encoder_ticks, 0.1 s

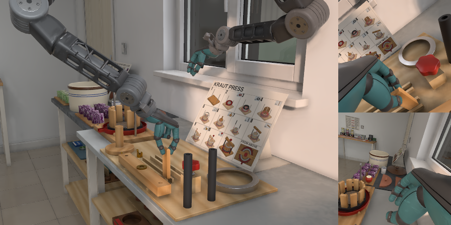R joints 0 41 -39 114 41 -32 17, 399 -67 312, -3 45 -89, 87 45 20, 20, tips 15 29 124, 23 64 125, 6 64 126, -10 40 66. L joints -43 17 -58 88 -72 -26 55, -62 -41 116, 1 0 -100, -63 78 0, 7, tips 15 -35 124, 24 -57 125, 7 -58 125, -10 -40 60. Torso joints 760. Base. Camera -1046 -229 466, 96 17 -22, 18 -98 0
2043,2515,1602,3340,2510,1683,2247,20,15,29,124,23,64,125,6,64,126,-10,40,66,1558,2246,1385,3052,1228,1749,2679,7,15,-35,124,24,-57,125,7,-58,125,-10,-40,60,760,0,0,2048

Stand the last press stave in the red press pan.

2043,2514,1601,3338,2510,1684,2246,20,15,29,124,24,63,125,6,65,126,-10,40,66,1545,2280,1380,3128,1291,1713,2626,0,17,-49,120,22,-51,123,6,-51,122,-10,-41,59,761,0,0,2048
